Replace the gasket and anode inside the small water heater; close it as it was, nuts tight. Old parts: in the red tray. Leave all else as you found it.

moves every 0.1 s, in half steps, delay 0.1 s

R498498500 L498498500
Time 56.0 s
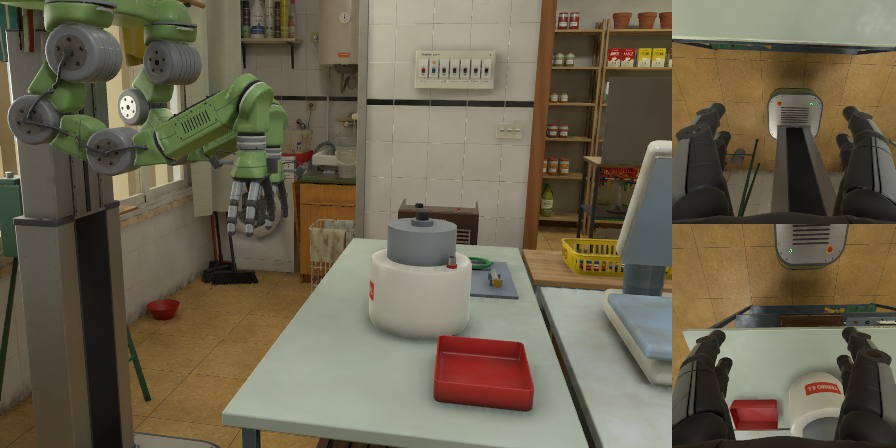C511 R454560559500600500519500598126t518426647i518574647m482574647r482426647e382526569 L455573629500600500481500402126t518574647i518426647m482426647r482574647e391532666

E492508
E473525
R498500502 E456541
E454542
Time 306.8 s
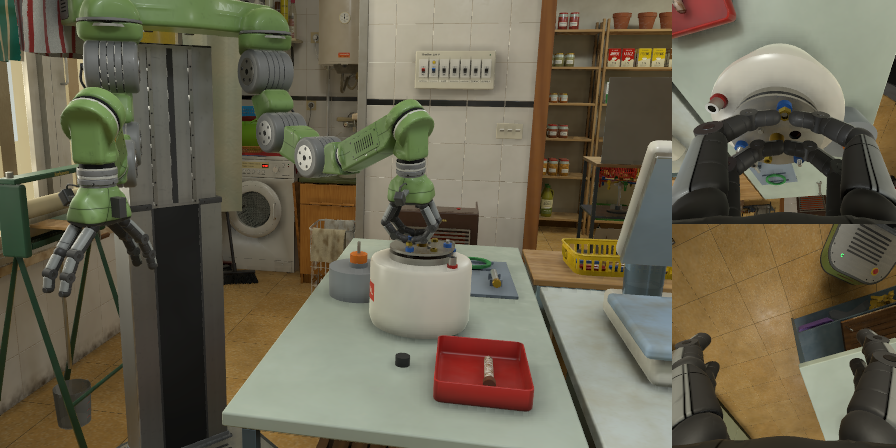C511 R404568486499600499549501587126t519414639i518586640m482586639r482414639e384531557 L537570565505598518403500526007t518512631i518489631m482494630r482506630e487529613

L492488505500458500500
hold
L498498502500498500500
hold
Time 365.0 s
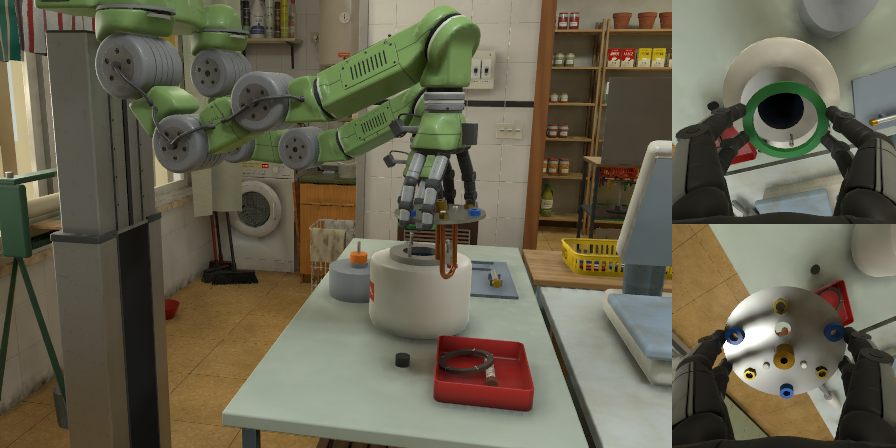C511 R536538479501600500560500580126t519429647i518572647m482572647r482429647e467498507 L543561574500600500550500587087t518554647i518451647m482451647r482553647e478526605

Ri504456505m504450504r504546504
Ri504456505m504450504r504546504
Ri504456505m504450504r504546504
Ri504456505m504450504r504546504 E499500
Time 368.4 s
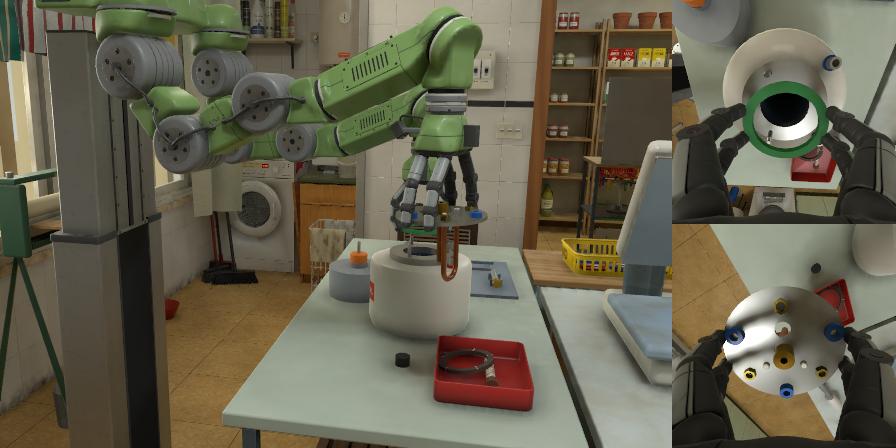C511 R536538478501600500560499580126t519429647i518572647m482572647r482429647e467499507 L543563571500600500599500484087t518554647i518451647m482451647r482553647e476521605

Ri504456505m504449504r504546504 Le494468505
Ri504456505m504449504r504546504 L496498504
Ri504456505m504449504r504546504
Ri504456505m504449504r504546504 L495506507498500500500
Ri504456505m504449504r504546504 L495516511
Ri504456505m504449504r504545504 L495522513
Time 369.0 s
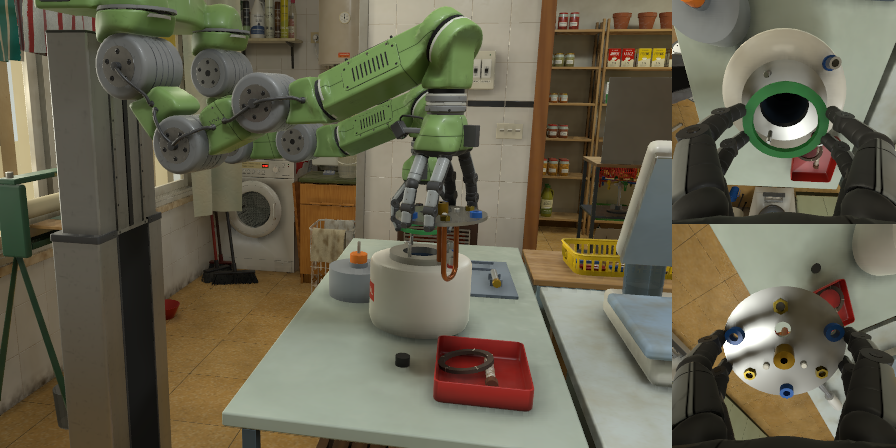C511 R536538478501600500560499580126t519429647i518572647m482572647r482429647e467498507 L543564571500600500599500484087t518554647i518451647m482451647r482553647e476522605

Ri504456505m504449504r504545504 L497520508
Ri504456505m504449504r504545504 L496516504
Ri505456505m504449504r504545504 L496516504
Ri505456505m504449504r504545504 L496518502
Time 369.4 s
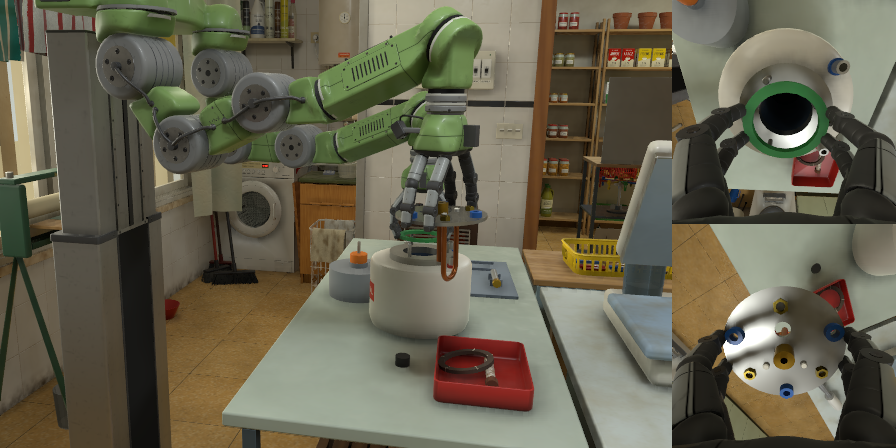C511 R536538478501600500560499580126t519429647i518572647m482572647r482429647e467499507 L543569573500600500599500484087t518554647i518451647m482451647r482553647e475526606

Ri505456505m504449504r504545504 L498520502
Ri505456505m504449504r504545504 L498522502
Ri505456505m504449504r504545504 L496520504
Ri505456505m504449504r504545504 L496514504
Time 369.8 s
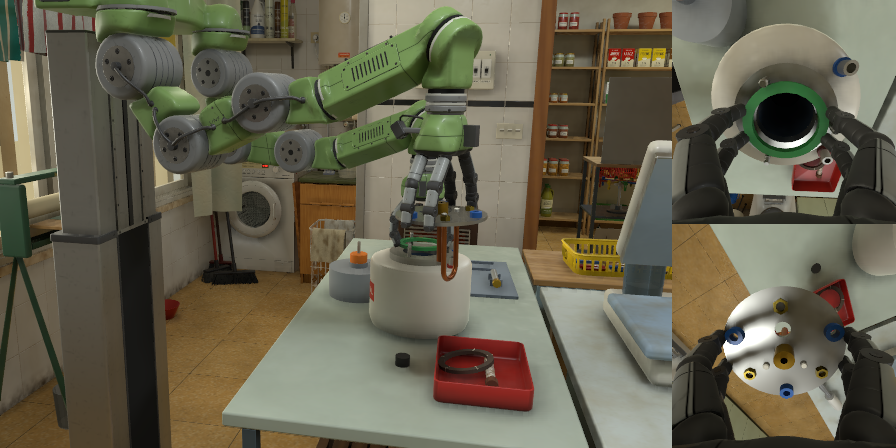C511 R536538478501600500560499580126t519429647i518572647m482572647r482429647e467499507 L543573573500600500599500484087t518554647i518451647m482451647r482553647e475528606

Ri505456505m504449504r504545504 Lt501492501
Ri505456505m504449504r504545504
Ri505456505m504449504r505545504
Ri505456505m504449504r505545504 Lt500493500i500515499m500514500r500481500
Ri505456505m504449504r505545504 Lt500497500i500507500m500506500r500491501
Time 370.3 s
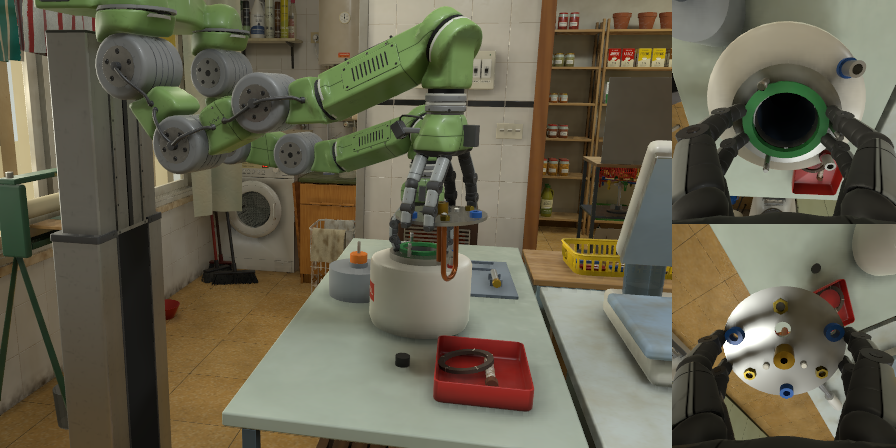C511 R536538478501600500560499580126t519429647i518572647m482572647r482429647e467499507 L543575573500600499599500484087t519554647i518451647m482451647r482553647e475529606

Ri505456505m504449504r505545504 Lt499500500i500499500m500499500r500501500
Ri505456505m504449504r505545504 Lt500501500
Ri505456505m504449504r505545504 Lt500502500i500498500m500498500r500501500
Ri505456505m504449504r505545504 Lt500502500i500498500m500498500r500502500
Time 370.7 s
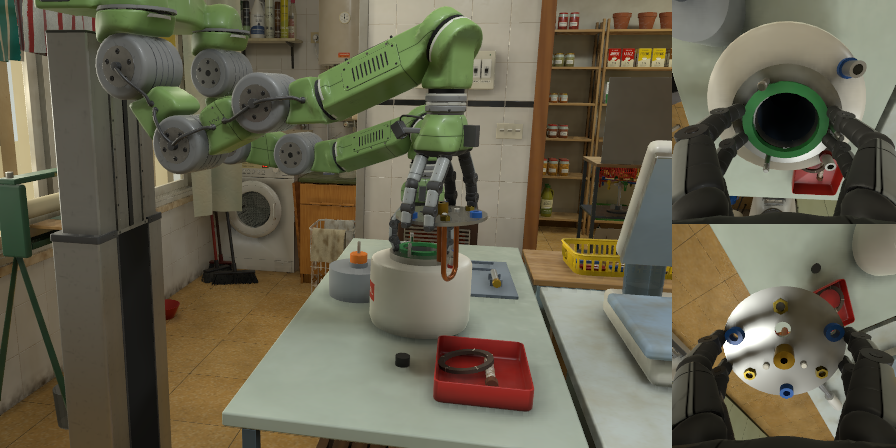C511 R536538478501600500560499580126t519429647i518572647m482572647r482429647e467499507 L543575573500600499599500484091t519556647i518449647m482449647r482556647e475529606

Ri505456505m504449504r505545504 Lt500504500i500496500m500496500r500504500
Ri505456505m504449504r505545504 Lt500508500i500487500m500488500r500509500
Ri505456505m504449504r505545504 Lt500506500i500490500m500486500r500506500
Ri505456505m504449504r505545504 Lm500487499r500503500
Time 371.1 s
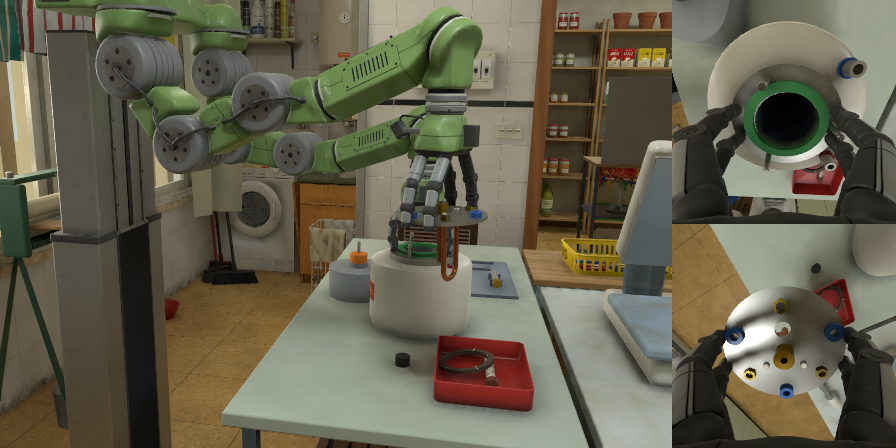C511 R536538478501600500560499580126t519429647i518572647m482572647r482429647e467499507 L543575573500600500599500484105t519562647i518441647m482442647r482561647e475529606

Ri505456505m505449504r505545504 Lm500497500
Ri505456505m505449504r505545504 Lt500499500m500502500
Ri505456505m505449504r505545504
R504494520500498500500i505456505m505449504r505545504
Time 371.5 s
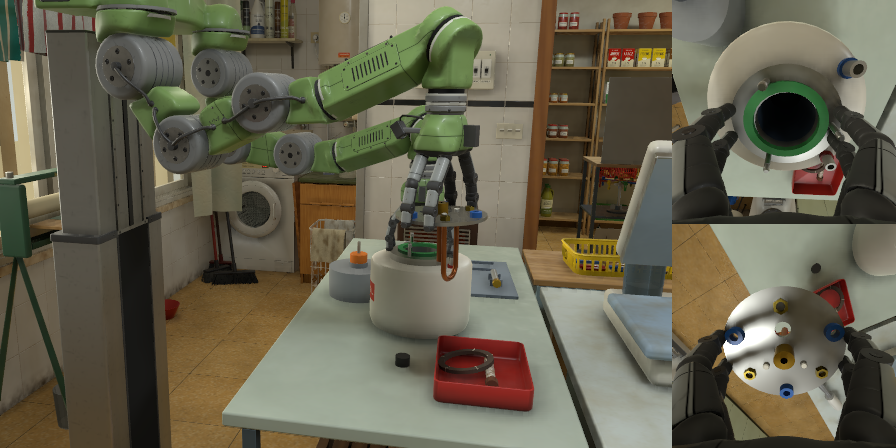C511 R536538478501600500560499580126t519429647i518572647m482572647r482429647e467499507 L543575573500600499599500484109t519563647i518438647m482436647r482563647e474529606

R512496543500494500500i505456505m505449504r505545504 Lm500501500
R521498570500490500500i505456505m505449504r505545504 L498482502
R527498594500488500500i505456505m505449504r505545504 L498460504
R531500609498484500500i505456505m505449504r505545504 L502450518498498500500
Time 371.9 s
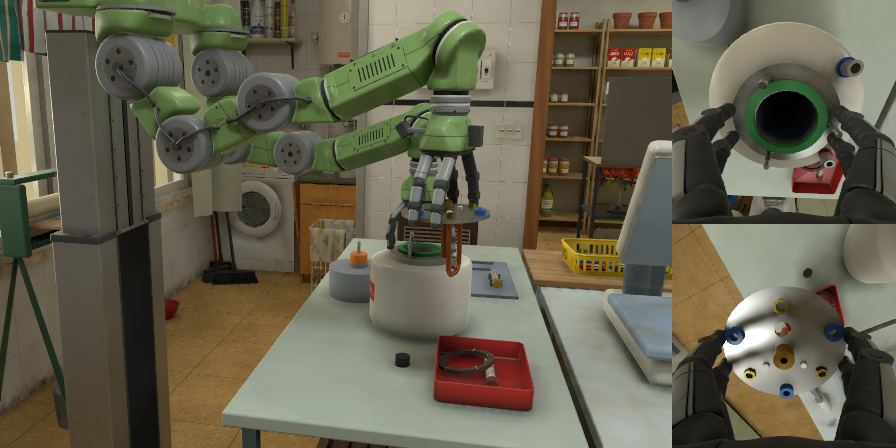C511 R540539488500600501555499583126t519429647i518572647m482572647r482429647e469498511 L543573572500600500599500484109t519562647i518438647m482437647r482563647e475529606

R528500618500484500500i505456505m505449504r505545504 L506454540498492500500
R522500624500484502500i505456505m505449504r505545504 L513468569500486500500
R519500625500482502500i505456505m505449504r505545504e518502557 L518482597500480500500
R513500625500482500500i505456505m505449504r505545504e516506557 L517494613500476500500
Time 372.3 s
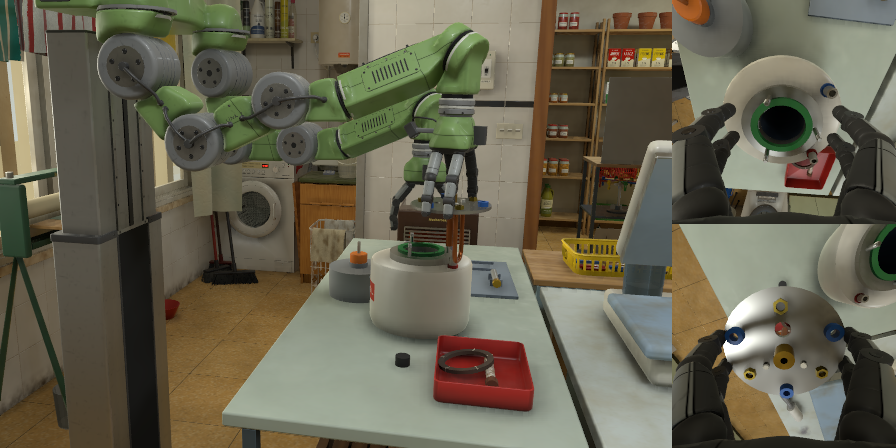C511 R547540513499600500545501589126t519429647i518572647m482572647r482429647e472498522 L546565583500600499600500491109t519562647i518438647m482437647r482563647e476524609

R507502626502484500500i505456505m505449504r505545504e512504557 L514496621500472500500
R500500623502484500500i505456504m505449503r505545503e512508557 L506494624502472500500
R494502623500482500500i505456505m505449504r505545504e510510557 L500494623502472500500
R488502622500482500500i505456505m505448504r505545504e506504560 L494494619502472500500
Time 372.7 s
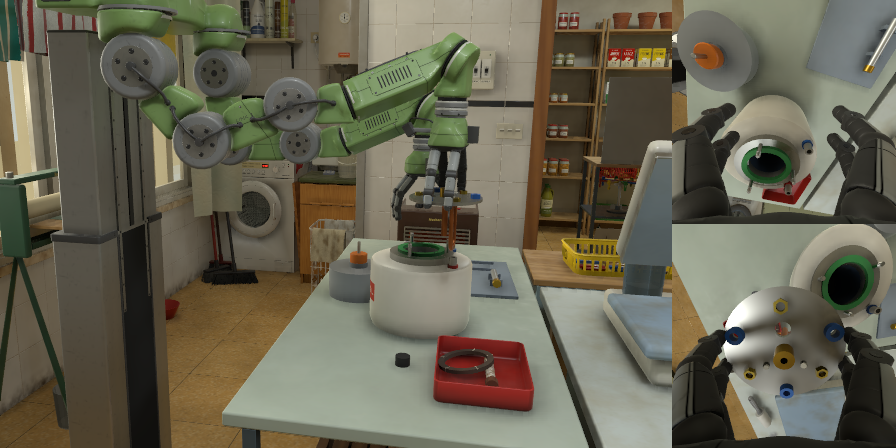C511 R549542540498600500533501594126t519429647i518572647m482572647r482429647e474500534 L549564609500600499599500512109t519562647i518438647m482437647r482563647e475524620

R484500620500484502500i505456505m505448504r505545504e504500556 L488494618502474500500
R477500609502486502500i505456504m505448503r505545503 L482494616502474502500
R473502591502488500500i505456504m505448503r505545503 L477494613502472502500
R478508564502490500500i505456505m505448504r505545504 L474494603502474500500
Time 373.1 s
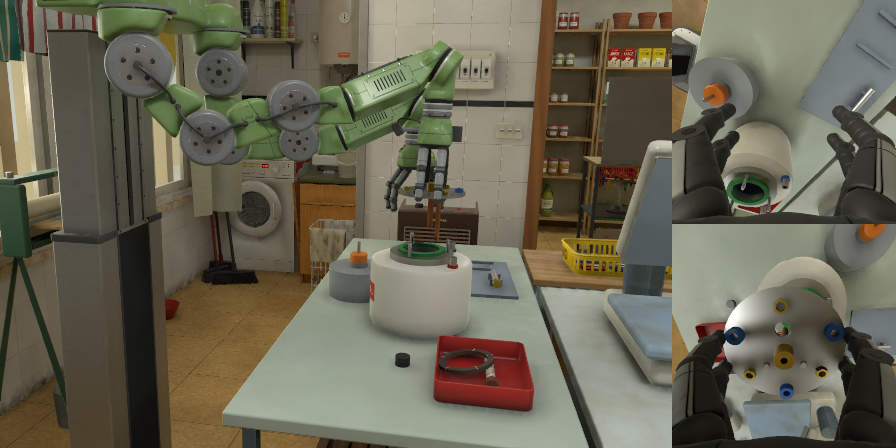C511 R545544567498600499521501598126t519429647i518572647m482572647r482429647e473501549 L546563637500600499594501534109t519562647i518438647m482437647r482563647e472524633

R490518539i505456505m505448504r505545504 L471492591502478500500
R496528517500498500500i505456505m505448504r505545504 L473494571502482500500
R498534502500498500500i505456504m505448503r505545503 L479496550502486500500
R498544496i505456504m505448503r505545503 L485496528502492500500
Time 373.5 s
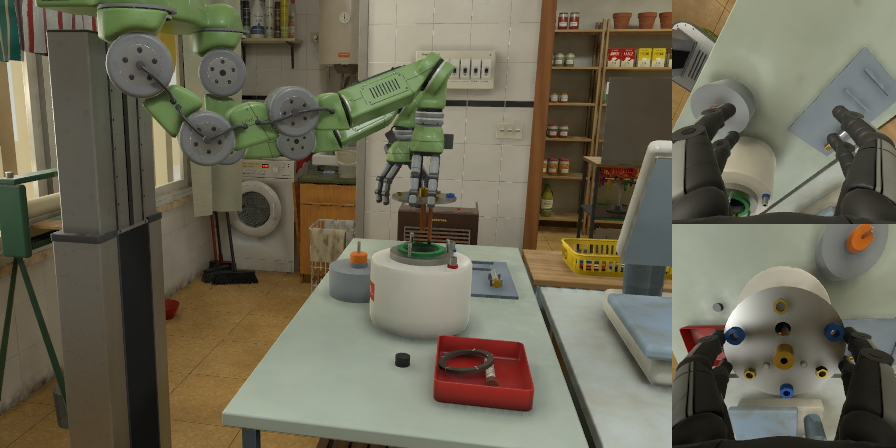C511 R544550573497600499518502598126t519429647i518572647m482572647r482429647e473505552 L541563654500600499588500547109t519562647i518438647m482437647r482563647e469524639

R498550496i505456505m505448504r505545504 L491496511
R494556497i505456505m505448504r505545504 Le500474500
R496556498i505456505m505448504r505545504
R496552498i505456504m505448503r505545503 L498498496500500500500
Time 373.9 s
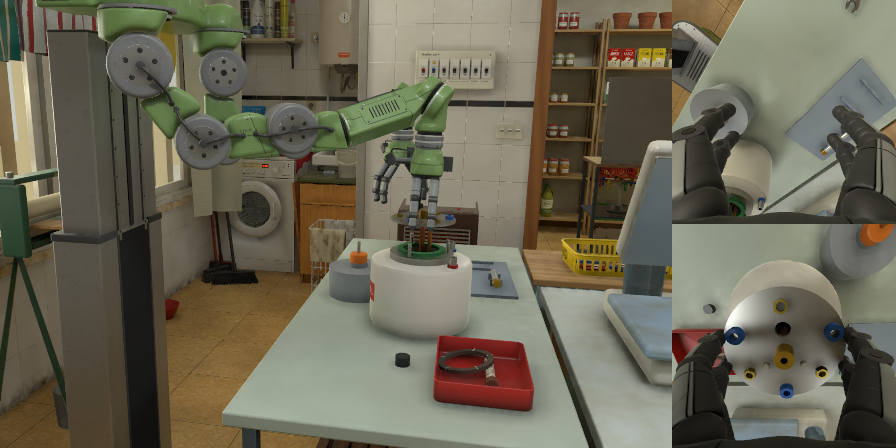C511 R544563572497600499518501598126t519429647i518572647m482572647r482429647e472514551 L540562656500600500588500548109t519562647i518438647m482437647r482563647e468523639

R496540498i505456504m505448503r505545503
R496522498i505456505m505448504r505545504
Ri505456505m505448504r505545504 L496498498
Ri505457505m505448504r505545504
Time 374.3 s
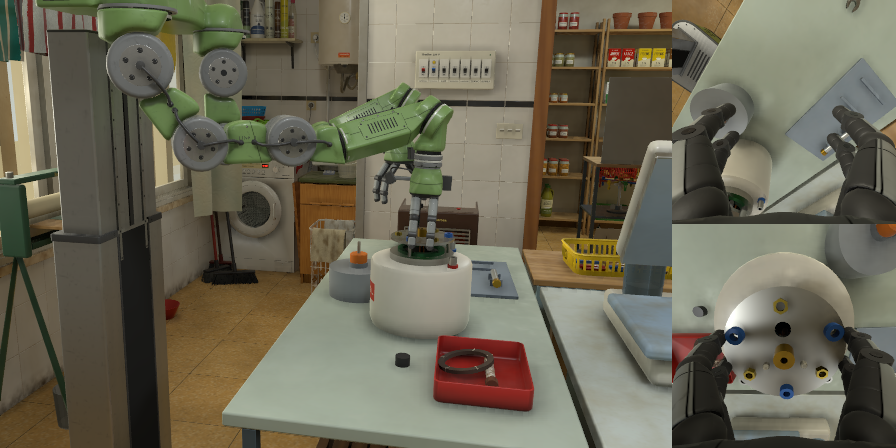C511 R544570573497600499518501598126t519429647i518572647m482572647r482429647e472517551 L540562655500600500588500548109t519562647i518438647m482437647r482563647e468523639

Ri505457504m505448503r505545503
Ri505457504m505448503r505545503
Ri505457505m505448504r505545504
Ri505457505m505448504r505545504
R497496494i505457505m505448504r505545504 L497496494
R497496492i505457505m505448504r505545504 L497496492
Ri505457505m505448504r505545504
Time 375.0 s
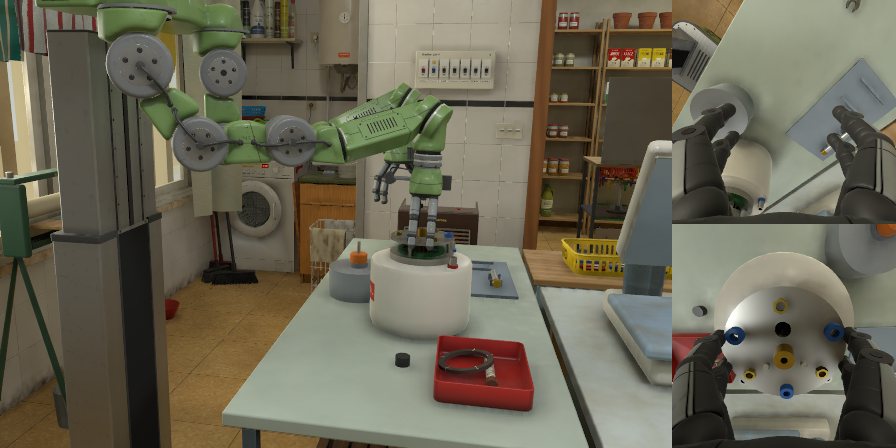C511 R544570572497600499518501598126t519429647i518572647m482572647r482429647e472518551 L540562655500600500588500548109t519562647i518438647m482437647r482563647e468523639

Ri505457505m505448504r505545504
Ri505456505m505448504r505545504
Ri505456505m505448504r505545504
Ri505457505m505448504r505545504
R496496498i505457504m505448503r505545503
R496500498i505457504m505448503r505545503
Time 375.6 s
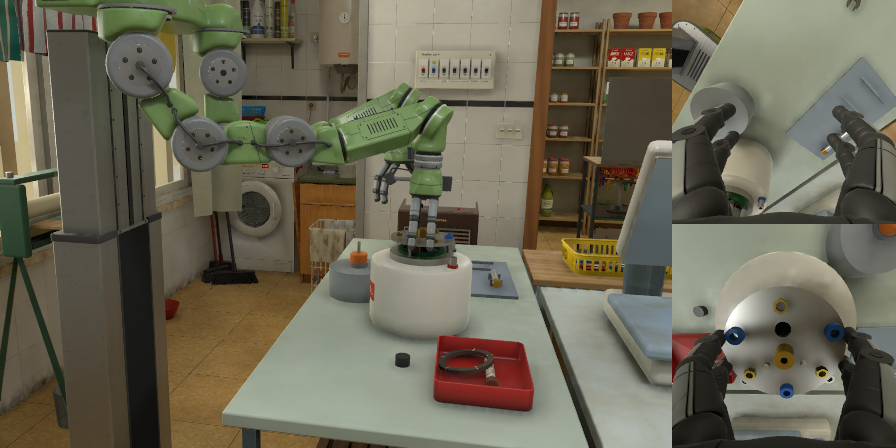C511 R544570572497600499518501598126t519429647i518572647m482572647r482429647e472518551 L541562655500600500588500548109t519562647i518438647m482437647r482563647e468523639

R498504498i505456505m505448504r505544504
R498506498i505457505m505448504r505544504
R496506498i505457505m505448504r505544504
R496506498i505457505m505448504r505544504
